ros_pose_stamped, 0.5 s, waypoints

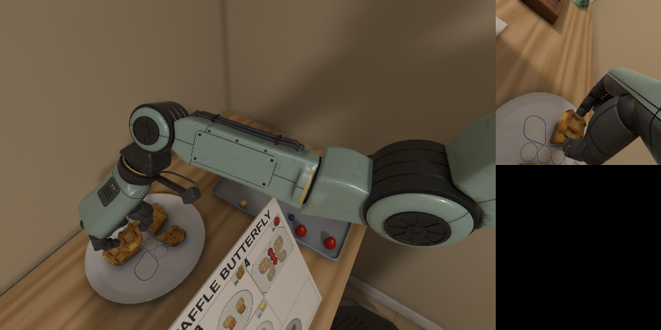R 537 468 126, 17 1 -98, -11 99 -1, 23, tips 20 28 148, 20 86 149, 8 53 78, -13 51 69. Base. Camera 217 390 593, 57 -36 -74, -52 -85 2
pose: {position: {x: 0.5369, y: 0.4676, z: 0.1265}, orientation: {x: -0.057, y: 0.995, z: 0.001, w: 0.087}}
gripper: {position: 0.0226}
thumb: {thumb_x: 0.0197, thumb_y: 0.0280, thumb_z: 0.1482}
index: {index_x: 0.0198, index_y: 0.0862, index_z: 0.1493}
middle: {middle_x: 0.0082, middle_y: 0.0533, middle_z: 0.0781}
ring: {ring_x: -0.0135, ring_y: 0.0509, ring_z: 0.0695}
base: {forward: 0.0000, left: 0.0000, turn_left: 0.000}

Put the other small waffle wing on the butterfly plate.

pose: {position: {x: 0.5321, y: 0.4835, z: 0.0733}, orientation: {x: -0.220, y: 0.972, z: 0.017, w: 0.086}}
gripper: {position: 0.0079}
thumb: {thumb_x: 0.0196, thumb_y: 0.0322, thumb_z: 0.1477}
index: {index_x: 0.0200, index_y: 0.0821, index_z: 0.1488}
middle: {middle_x: 0.0082, middle_y: 0.0529, middle_z: 0.0784}
ring: {ring_x: -0.0134, ring_y: 0.0509, ring_z: 0.0695}
